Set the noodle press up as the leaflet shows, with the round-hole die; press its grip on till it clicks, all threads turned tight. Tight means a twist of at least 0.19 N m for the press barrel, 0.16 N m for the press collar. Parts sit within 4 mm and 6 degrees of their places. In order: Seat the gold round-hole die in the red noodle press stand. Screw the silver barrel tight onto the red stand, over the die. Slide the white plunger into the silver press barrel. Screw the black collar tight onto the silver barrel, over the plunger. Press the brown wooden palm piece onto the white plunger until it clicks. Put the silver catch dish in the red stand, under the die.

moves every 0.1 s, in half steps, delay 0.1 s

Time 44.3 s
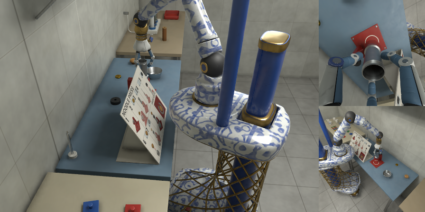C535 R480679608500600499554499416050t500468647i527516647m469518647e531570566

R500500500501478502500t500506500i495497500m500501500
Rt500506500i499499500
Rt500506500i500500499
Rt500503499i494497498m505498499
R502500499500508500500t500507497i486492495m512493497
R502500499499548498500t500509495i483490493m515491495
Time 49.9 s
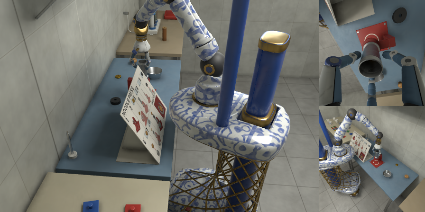C535 R480680608500600500430500571059t500463647i532518647m467519646e517571553

R500498500498384501500
R500498500498384501500
R500500500499384502500
R502500499501384502500
R502500501500382500500
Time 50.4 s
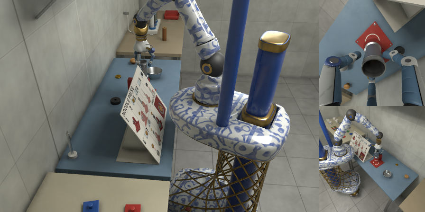C535 R480680608500600500405500470059t500463647i532518647m467519646e523570559

R500500500500382500500
R500500500498384501500
R502500499500384500500
R500500500500382500500t500503500i498499500m502499500
R500500500498384501500t500505500i496498500m504498500e515502516
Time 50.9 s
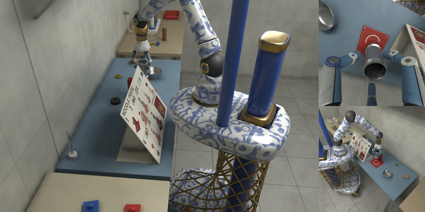C535 R480680608500600500485500401059t500463647i533519647m467519646e528570564

R501500502498390501500t500505500i496498500
R500498500501418502500t500505500i496498500m504498500
R500498500501452502500t500505500i496498500m500501500
R502500499500478500500t500505500i496498500m500501500
R502500501t500505500i496498500
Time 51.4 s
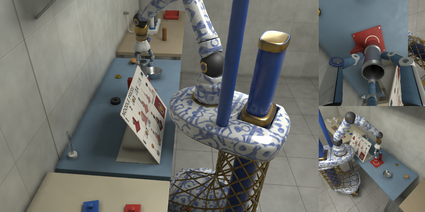C535 R480680608500600500563500423049t500470647i528516646m469517647e532570568

Rt500505500i496498500
Rt500505500i496498500
R500500500500508500500t500503499i497498499m505498499
R500500500500550500500t500510495i487492494m515492495
R499500498500594500500t500517492i478487489m525485490
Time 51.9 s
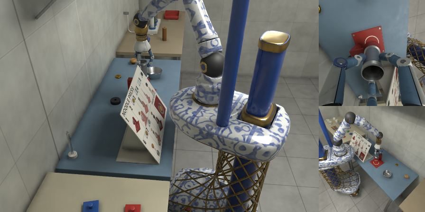C535 R480680608500600500564500423044t500475647i524514647m468519647e532570568

R499500498500612500500t500520490i472486485m528482487
R498498499502616499500
R496498501502618499500i471489485m525482488
R494498502500620500500i470490485m524481488
R492498502500620500500i470491485m523481488
